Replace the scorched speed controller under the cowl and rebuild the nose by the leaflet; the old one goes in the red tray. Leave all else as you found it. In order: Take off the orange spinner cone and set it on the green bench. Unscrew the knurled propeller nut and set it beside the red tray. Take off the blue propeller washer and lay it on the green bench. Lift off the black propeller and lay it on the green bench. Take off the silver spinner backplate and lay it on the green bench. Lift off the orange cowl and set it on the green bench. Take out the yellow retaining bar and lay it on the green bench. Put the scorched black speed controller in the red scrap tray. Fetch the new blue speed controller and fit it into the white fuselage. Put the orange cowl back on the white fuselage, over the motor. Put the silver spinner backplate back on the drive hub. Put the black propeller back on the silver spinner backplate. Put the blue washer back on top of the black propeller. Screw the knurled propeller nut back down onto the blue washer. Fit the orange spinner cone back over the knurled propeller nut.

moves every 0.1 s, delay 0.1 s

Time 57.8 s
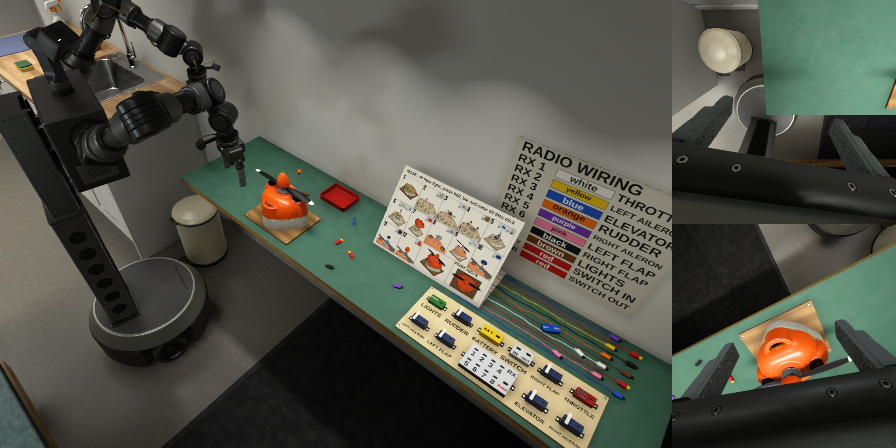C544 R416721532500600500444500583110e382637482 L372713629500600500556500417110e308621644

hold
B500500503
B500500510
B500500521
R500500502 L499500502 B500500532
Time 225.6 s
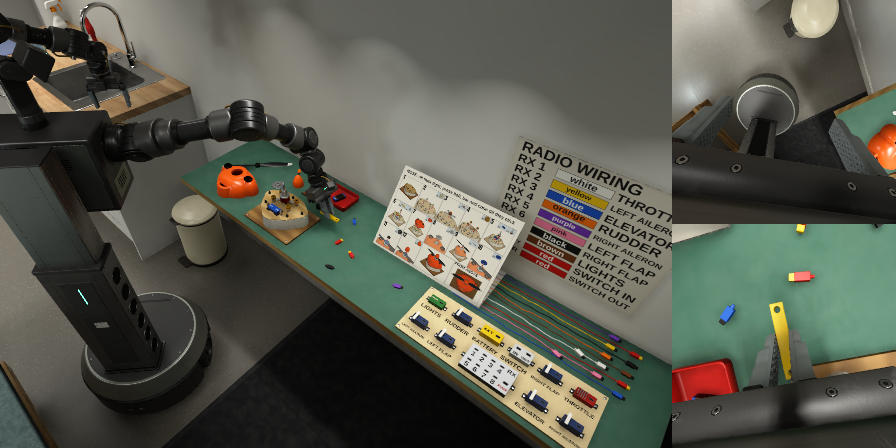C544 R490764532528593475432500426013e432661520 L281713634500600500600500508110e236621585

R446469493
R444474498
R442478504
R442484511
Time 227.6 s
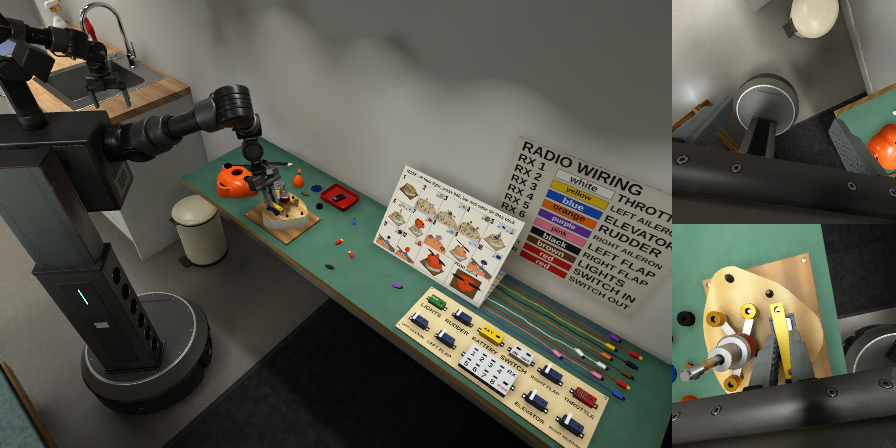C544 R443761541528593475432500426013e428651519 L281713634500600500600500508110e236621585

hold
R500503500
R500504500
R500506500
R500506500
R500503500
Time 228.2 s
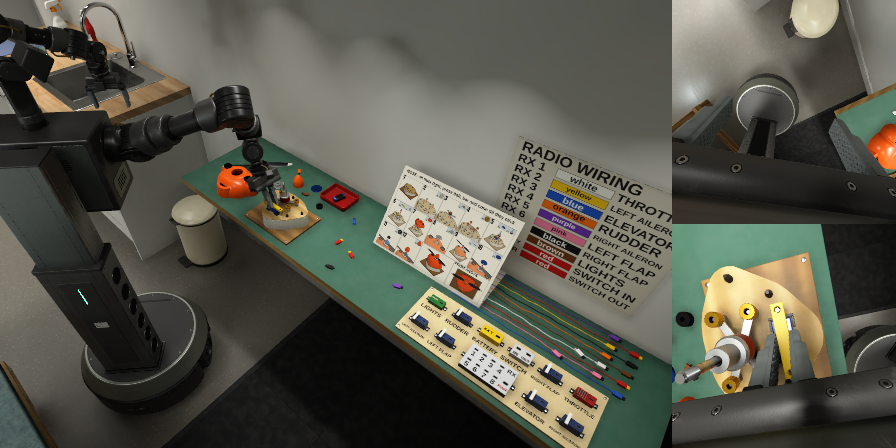C544 R443762541528593475432500426013e429652519 L280713634500600500600500508110e236621585

hold
hold
hold
R500502500500500500493
R500503500500500500493
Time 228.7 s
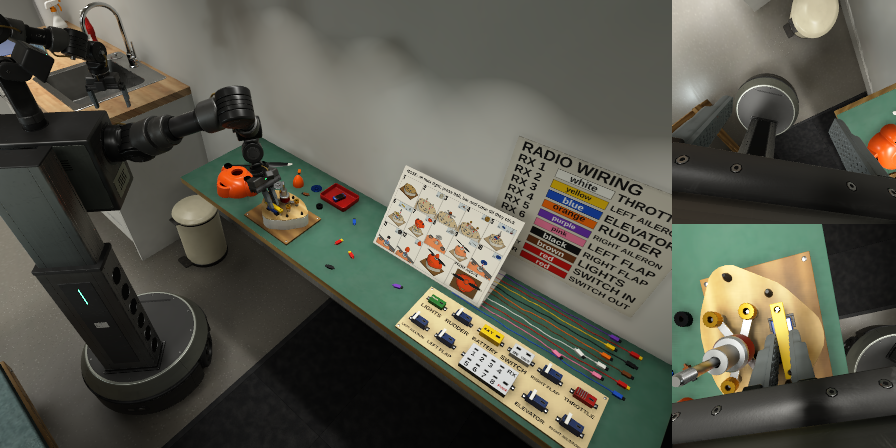C544 R443762541528593475432500426013e429652519 L280713634500600500600500508110e236621585

R500505500500500501493
hold
R500506501
R500507501
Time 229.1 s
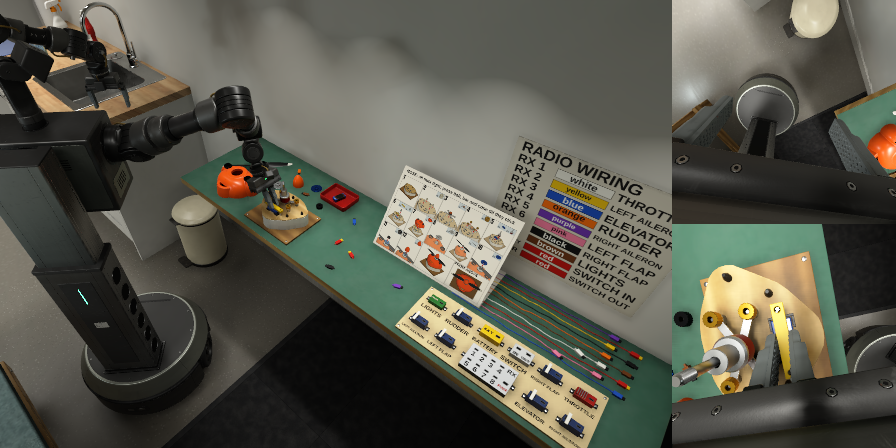C544 R443762541528593474432500426012e429652519 L280713634500600500600500508110e236621585

R500508501501500501500
R500509501
R500510501
hold
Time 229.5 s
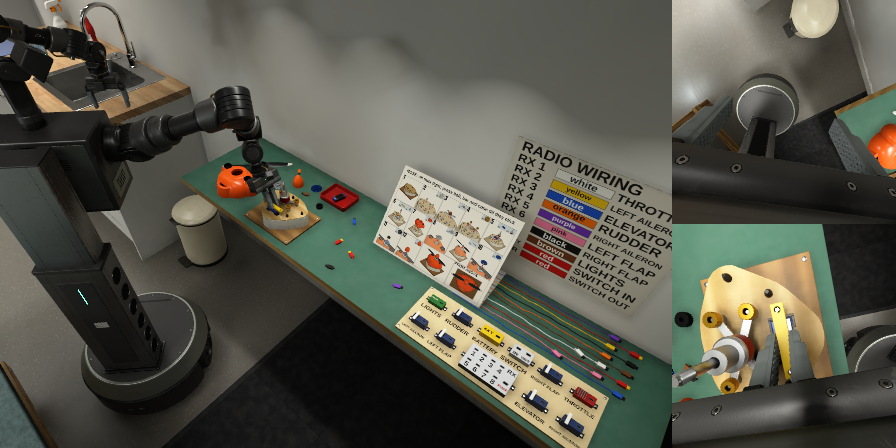C544 R444763541528593475432500426012e429652519 L280713634500600500600500508110e236621585

hold
R500508501
R500506501
R500505501
R500503500
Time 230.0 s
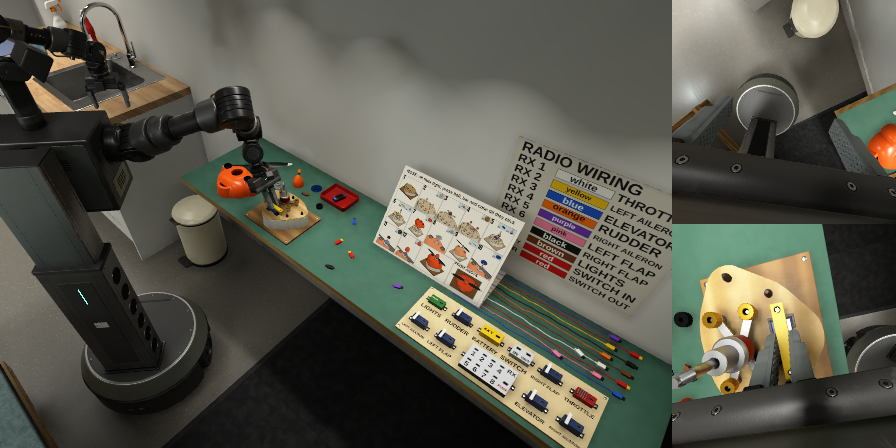C544 R444763541528593475432500426012e429652519 L280713634500600500600500508110e236621585

R500501500500500500500e501503497
R500500500
hold
hold
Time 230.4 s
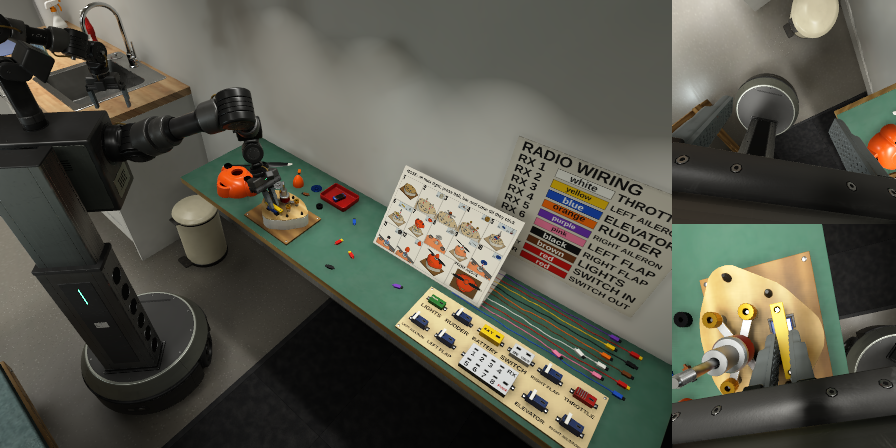C544 R444763541528593475432500426012e429653518 L281713634500600500600500508110e236621585

hold
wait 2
R500500500500500500509
R500500500500500500513
hold
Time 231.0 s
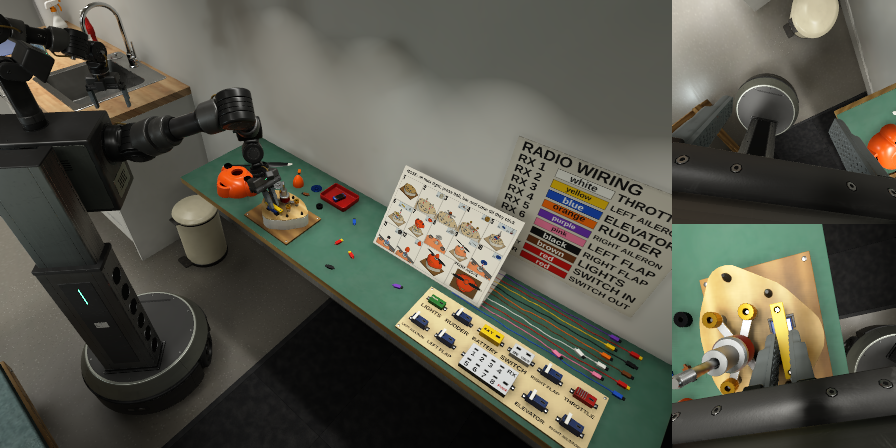C544 R444763541528593475432500426012e429653518 L280713634500600500600500508110e236621585

hold
hold
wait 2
R500490500
R500479500
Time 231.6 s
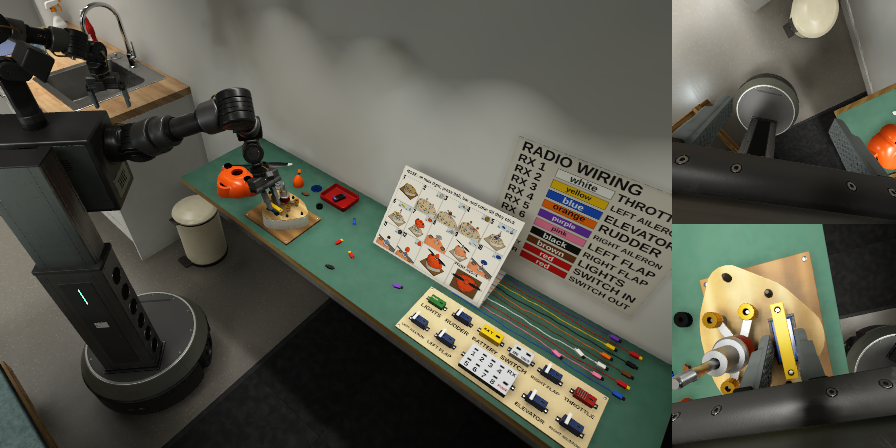C544 R444762541528593475432500426025e429653518 L281713634500600500600500508110e236621585

R500469500
R499464499
R499462499
R500463500
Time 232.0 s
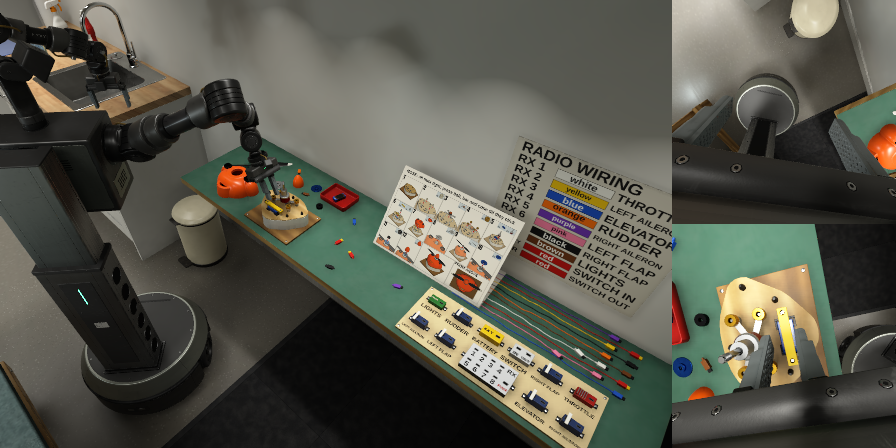C544 R444749541528593475432500426025e424645515 L280713634500600500600500508110e236621585

R500467502500499500500
R500474506500497501540
R500483517501492502540
R500491530502486503540
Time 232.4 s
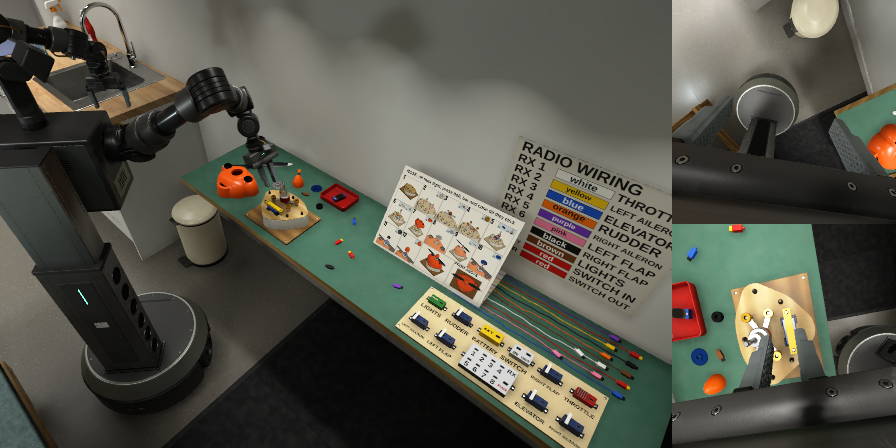C544 R444736544528593477437500423036e417635512 L280713634500600500600500508110e236621585

R498498544503478505540
R494503553503472506540
R487508556503468507540
R480511557503466508531
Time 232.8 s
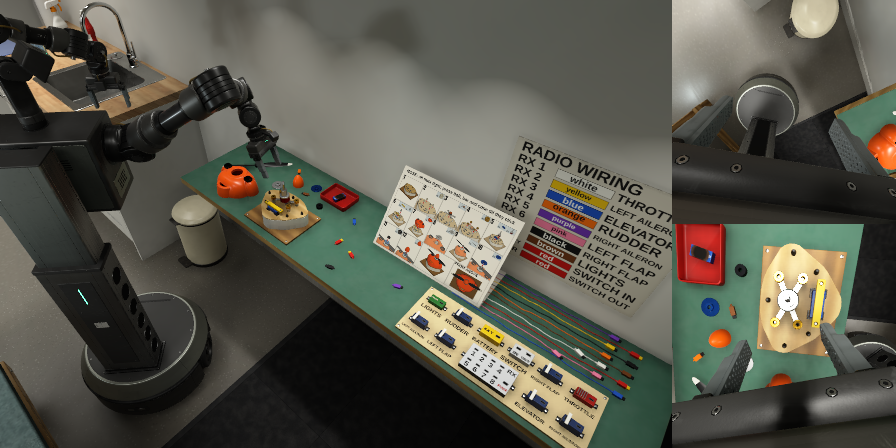C544 R442736561527596489464499407086e419637516 L281713634500600500600500508110e236621585

R474513552502465509500
R468515547501465509500
R462517542500465509500
R456519537498466508500
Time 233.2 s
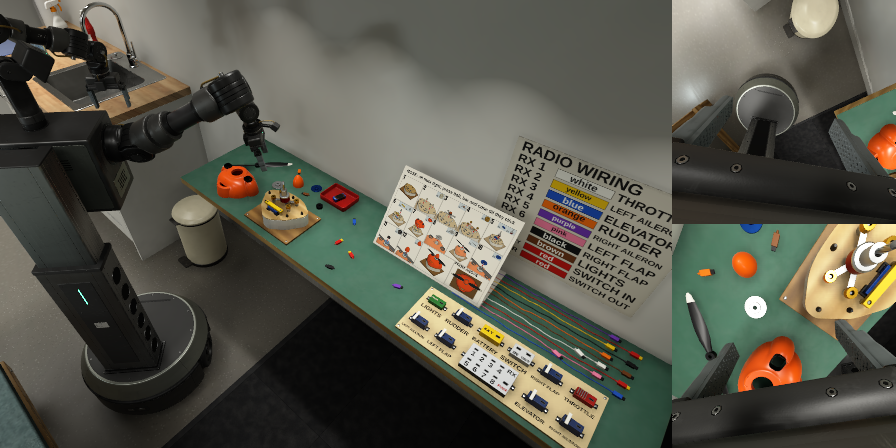C544 R429742585514599503521500402110e427646529 L281713634500600500600500508110e236621585

R451521531497467507500
R448523526497467507500
R452523519497472506500
R459523512497478505500
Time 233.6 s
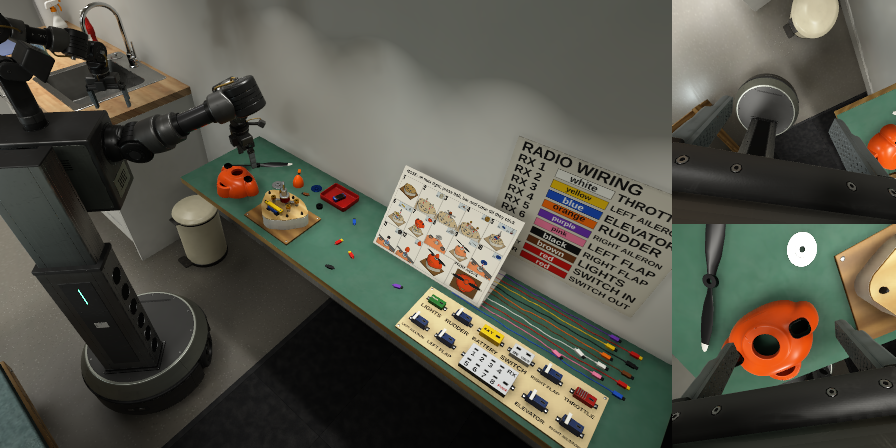C544 R409752597504600502563499422110e432658546 L280713634500600500600500508110e236621585

R471522506498485504500
R483518503499492502500
R492510502500497501500
hold
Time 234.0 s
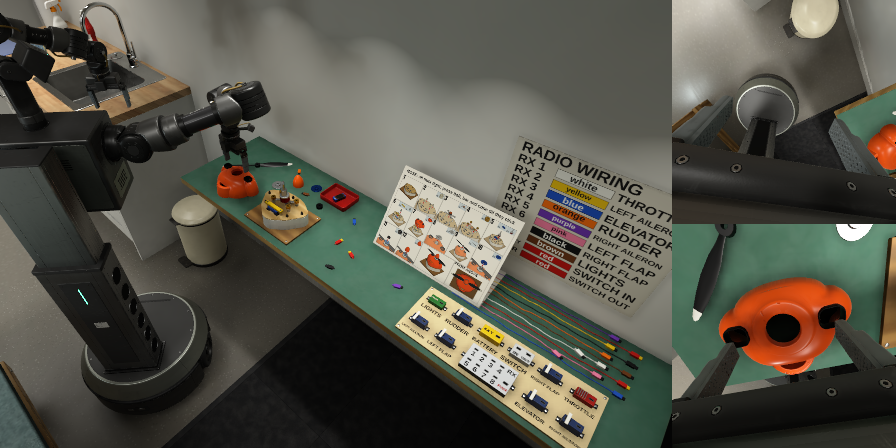C544 R400759599500600500574500432110e433665554 L281713634500600500600500508110e236621585

hold
hold
hold
R501512500
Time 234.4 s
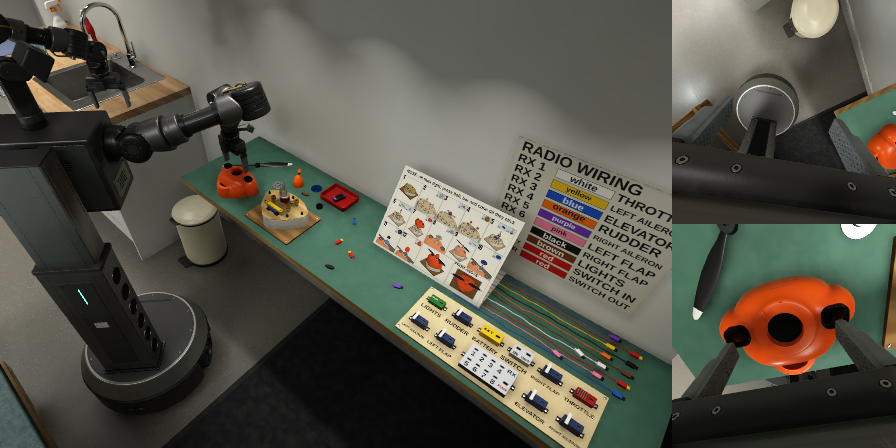C544 R400759599500600500574500432110e433665554 L281713634500600500600500508110e236621585

R501523500
R501525499
R500520500
R499512500
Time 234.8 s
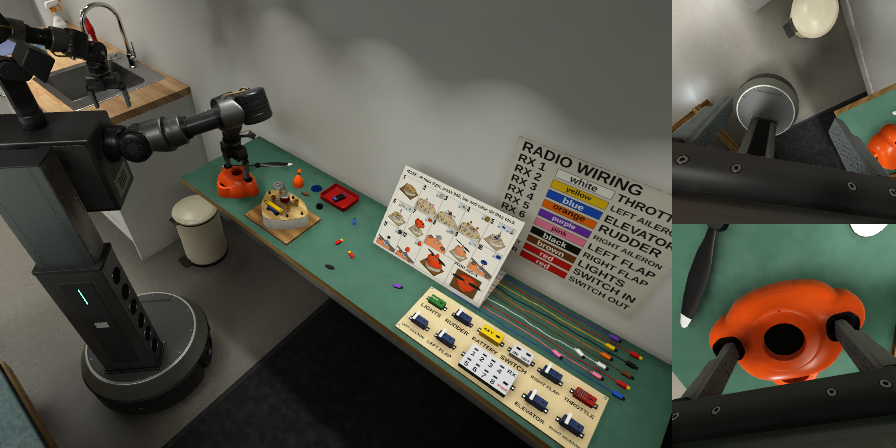C544 R401768599500600500574500432110e434670556 L281713634500600500600500508110e236621585

hold
hold
R500499500500500500495
R500500500
